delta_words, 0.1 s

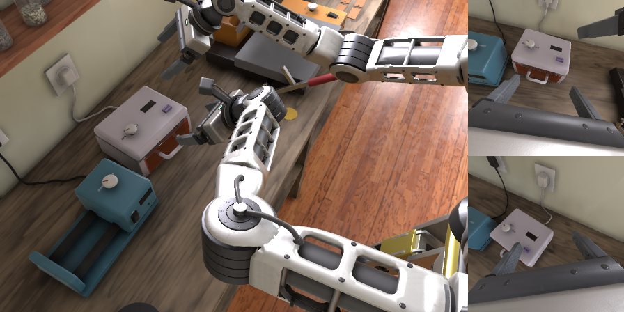R -165 562 698, -71 70 2, -15 -18 97, 100. L -90 622 545, -65 64 40, 52 0 85, 100. Camera 770, -1 81 59, 100 2 0

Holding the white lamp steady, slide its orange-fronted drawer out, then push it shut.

R right 19 up 32 near 1 tipaway 0 L down 1
